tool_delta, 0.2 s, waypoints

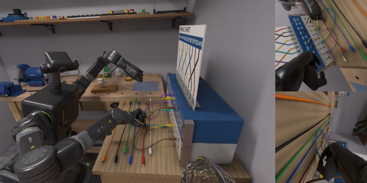R 29 482 633, 81 59 -1, 0 1 100, 0, tips 18 38 107, 19 51 108, 7 45 63, -10 43 56, -22 41 51. L 6 317 924, 61 56 56, -48 -30 82, 12, tips 17 -28 106, 17 -66 108, 7 -44 74, -10 -40 66, -21 -39 60. Base. Camera 513, -2 41 91, 100 4 0

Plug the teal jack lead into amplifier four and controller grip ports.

R496514493506500501500t503522484i505481484m500500500r500500500l500500500 L500500500500500500501t500501500i500500500m500500500r500500500l500500500 B500500500
